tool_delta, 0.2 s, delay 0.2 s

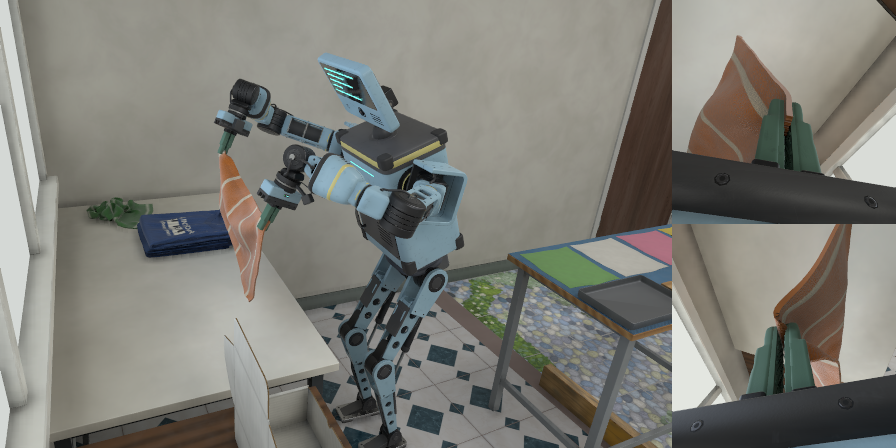R -344 521 1723, -32 88 -35, 74 46 49, 4. L -163 608 1340, -44 88 -15, -67 -44 -60, 3. Base. Camera 1769, 2 40 91, 100 -6 0

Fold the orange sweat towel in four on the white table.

R504525527490490521496 L508507467511506524497 B500500500
